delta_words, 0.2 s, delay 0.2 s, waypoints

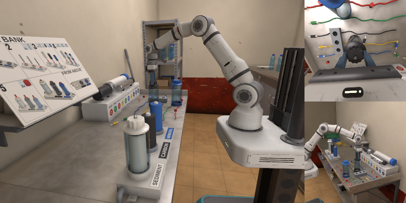R -3 240 1200, 1 100 -2, -21 -2 -98, 50. Base. Camera 413, -1 30 95, 100 3 0

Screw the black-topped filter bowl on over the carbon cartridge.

R left 1 up 38 near 32 ccw 11 close 10 B500500500
